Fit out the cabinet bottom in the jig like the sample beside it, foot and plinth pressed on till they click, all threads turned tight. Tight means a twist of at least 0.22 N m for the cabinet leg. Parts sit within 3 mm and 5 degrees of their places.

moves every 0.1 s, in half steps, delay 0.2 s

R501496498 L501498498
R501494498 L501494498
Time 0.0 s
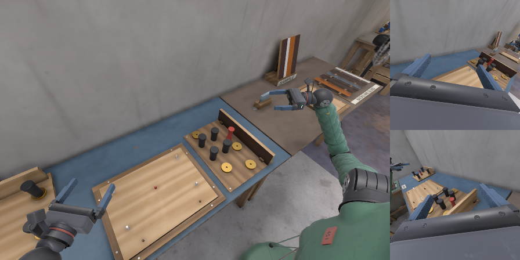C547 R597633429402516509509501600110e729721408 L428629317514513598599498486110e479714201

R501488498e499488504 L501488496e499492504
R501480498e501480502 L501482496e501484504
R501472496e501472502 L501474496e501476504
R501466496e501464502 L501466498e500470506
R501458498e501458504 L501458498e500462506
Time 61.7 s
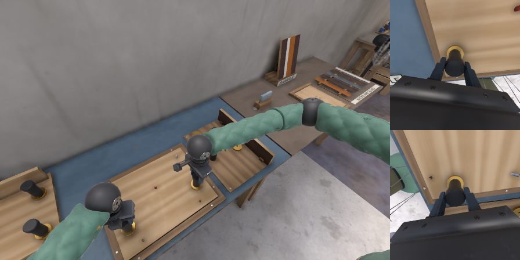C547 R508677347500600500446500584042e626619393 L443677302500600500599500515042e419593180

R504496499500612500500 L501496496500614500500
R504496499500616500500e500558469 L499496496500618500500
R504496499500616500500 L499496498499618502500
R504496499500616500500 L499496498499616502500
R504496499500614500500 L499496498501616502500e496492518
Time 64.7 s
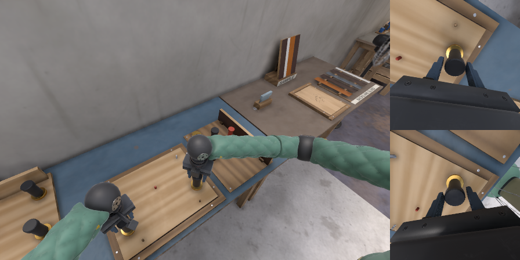C547 R508677347501600500598499480052e628653372 L442677301500600500438500421052e418587182

R504498499498386501500 L504496499500384500500
R502496499498386501500 L502496499500384500500
R502496499498384501500 L502496499500384500500
R502496499500386500500 L502496499500384500500
R504496499500384500500 L504496499500382500500
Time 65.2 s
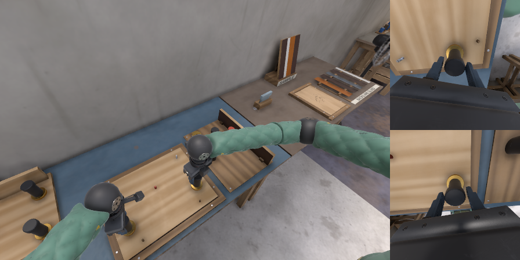C547 R508677347500600500568499574052e628637383 L443677301500600500537500407052e418589181

R504496499498388501500 L504498499501386502500e500510508
R502496499498386501500 L502496499501384502500
R502496499500386500500 L502496499500384500500
R502496499500386500500 L504498499500384500500
R504496499498386501500 L504498499500384500500e501510510
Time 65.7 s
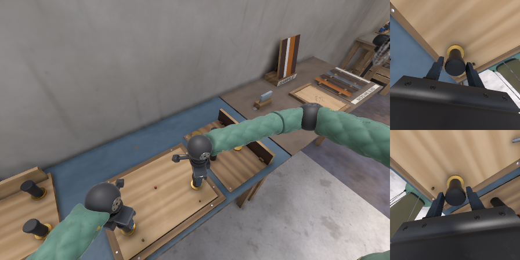C547 R508677347500600500471500596052e627624391 L442677301500600500599500486052e419592181

R504496499498384501500 L502496499500382500500
R504496499500386500500 L502496499500384500500
R502498499500386500500e484470508 L504496499500384500500
R502498499500386500500 L502496499500386500500
R502498499500386500500 L502498499500386500500
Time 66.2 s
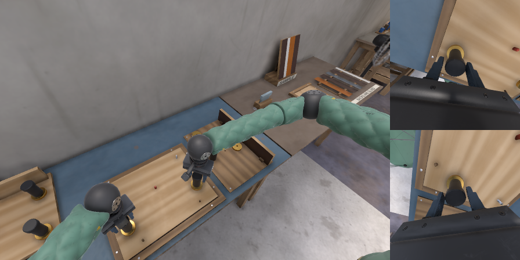C547 R508677347500600501403500523052e625612395 L443677301500600500561500580052e420594180

R502496499500390500500 L502496499501388502500e501510512
R502496499498424501500 L504496499500422500500
R504496499500466500500 L502494499500466500500
hold
R502496499500500500500
